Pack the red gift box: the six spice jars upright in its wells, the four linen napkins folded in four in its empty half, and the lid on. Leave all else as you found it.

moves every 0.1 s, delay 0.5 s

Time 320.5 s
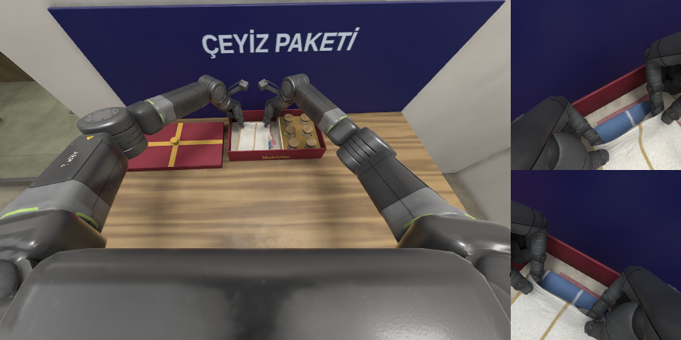C561 R512642384471590469486528595000t513538625i517552626m506545563r490543556l478542550e567588306 L487642383532590471493471404000t516462625i516447626m506455563r490457556l478459551e425575309 E500560

R501497499501500500500 L500497499501500500500
R501493499502500500500 L500493499502500501500e497494501
R501488498503500500500 L500488498503500501500e494491501
R500483498504500500500 L500483498504500500500
R500480498505500500500 L500480498505500500500
R500480498505500500500 L500479499505500500500
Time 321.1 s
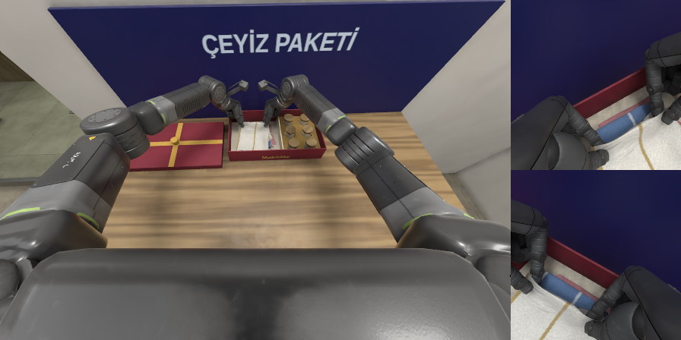C561 R512642384471591469485528595000t513538625i517552626m506545563r490543556l478542550e566588306 L487642383532590472493473404000t516462625i516447626m506455563r490457556l478459551e425576309 E500560

R501480499505500501500 L500479499506500500500
R501478500506500501500 L500478500506500500500
R501477501506500501500 L500477500506500500500
R500476501506500500500e508492502 L500475502506500500500
R500476502506500500500 L500476502506500500500
